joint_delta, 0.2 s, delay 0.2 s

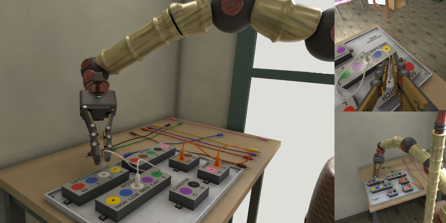R joints -25 59 7 54 39 96 44, 560 442 92, -70 37 -61, 47 88 0, 9. Torso joints 140. Camera 107 736 316, 65 -73 -22, -74 -67 6

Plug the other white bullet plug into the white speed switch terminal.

R498494504507494488497491
